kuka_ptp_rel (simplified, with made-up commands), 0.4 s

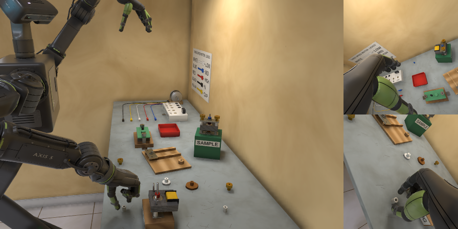R joints 63 108 -95 126 94 -22 -21, 300 -386 33, 3 3 -100, 87 50 4, 14, tips 15 26 125, 16 67 126, 6 44 74, -10 40 66, -21 39 60. L joints 143 19 -90 80 102 -103 68, 422 57 515, 0 0 -100, -99 -14 0, 96, tips 15 12 123, 21 -106 124, 4 -106 125, -13 -107 122, -28 -104 102. Torso joints 428. Base. Camera 234 -1060 530, 28 91 -32, 96 -29 2

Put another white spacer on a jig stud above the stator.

R: PTP_REL {A1 -0.98, A2 -1.25, A3 -1.24, A4 -0.83, A5 -1.59, A6 2.04, A7 0.69}
R: GRIP(14.0)
L: PTP_REL {A1 0.03, A2 0.12, A3 0.02, A4 0.12, A5 0.02, A6 -0.01, A7 0.02}
